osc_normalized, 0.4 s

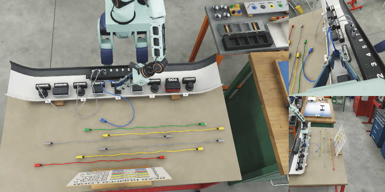R 471 -35 82, 0 -70 -71, -100 0 0, 19. Base. Camera 1132 -18 1397, -41 8 -91, 8 100 5

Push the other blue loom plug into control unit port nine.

[-0.001, -0.002, -0.004, 0.000, 0.000, 0.000, 0.59, 0.000, 0.000, 0.000]
